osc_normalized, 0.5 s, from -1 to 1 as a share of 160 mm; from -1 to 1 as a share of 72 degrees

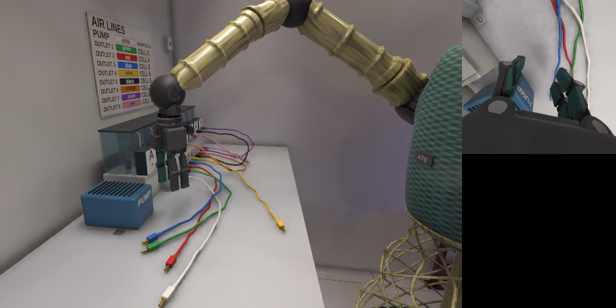R 848 -29 107, 0 -1 -100, -64 77 0, 60. Base. Camera 689 629 379, 0 -96 -29, -100 0 1

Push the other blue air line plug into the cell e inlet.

[0.080, 0.585, -0.146, 0.002, 0.000, 0.132, -0.07, 0.000, 0.000, 0.000]
